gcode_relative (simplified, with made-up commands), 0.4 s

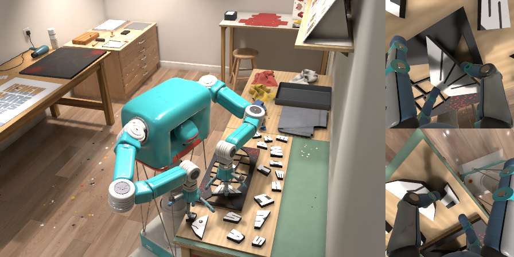R 331 -248 63, 0 0 -100, -42 91 0, 49, tips 0 -31 123, 96 0 109, 0 32 124, -96 0 108. L 386 -66 80, 0 1 -100, 61 -79 0, 53, tips 0 32 123, 86 0 116, 0 -34 123, -87 0 116. Base. Camera 1081 -1125 1212, -54 65 -54, 79 61 -4

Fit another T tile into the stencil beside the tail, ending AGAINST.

T1 G91 G1 X0.0 Y0.0 Z0.0 A0.0 B0.0 C0.0 S49.1
T2 G91 G1 X-11.1 Y-27.1 Z-9.5 A-0.1 B0.2 C-15.0 S37.9
